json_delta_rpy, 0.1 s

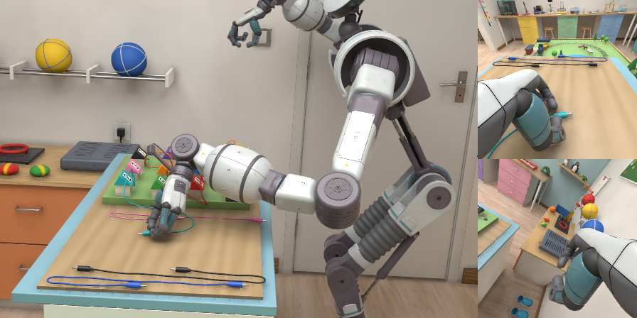R 525 -450 401, 0 0 -100, 100 0 0, 8, tips 24 39 134, 26 79 135, 9 55 93. L 665 597 15, 44 19 -88, 42 -91 1, 5, tips 24 -40 133, 26 -77 135, 9 -54 92. Base. Camera 322 2113 688, 8 -96 -28, -99 -9 5

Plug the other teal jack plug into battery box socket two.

{"right": {"grip": 0.07}, "left": {"position": {"x": 0.4, "y": 0.2, "z": -1.8}}}
